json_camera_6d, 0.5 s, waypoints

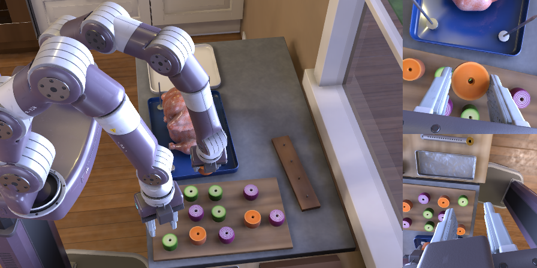R -89 206 1222, 0 65 76, -92 30 -25, 40. L 13 90 1572, -6 34 94, 99 -11 10, 49. Base. Camera 2195, 0 -65 -76
{"right": {"position": [-0.089, 0.206, 1.222], "rotation": [0.389, 0.698, -0.601, -0.921, 0.298, -0.251], "gripper": 0.040}, "left": {"position": [0.013, 0.090, 1.572], "rotation": [-0.134, -0.935, 0.327, 0.989, -0.108, 0.097], "gripper": 0.049}, "base": [0.000, 0.000, 0.000]}

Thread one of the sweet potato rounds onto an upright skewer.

{"right": {"position": [-0.090, 0.206, 1.222], "rotation": [0.389, 0.698, -0.601, -0.921, 0.298, -0.251], "gripper": 0.040}, "left": {"position": [0.078, 0.015, 1.586], "rotation": [0.187, -0.933, 0.309, 0.979, 0.151, -0.137], "gripper": 0.047}, "base": [0.000, 0.000, 0.000]}
